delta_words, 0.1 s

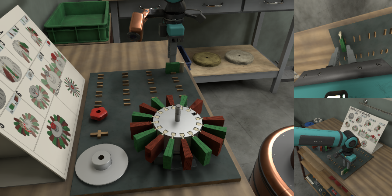R 80 365 775, 0 100 0, 11 0 -99, 22. Camera 441, -1 57 82, 100 1 0

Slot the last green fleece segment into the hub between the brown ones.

R down 7
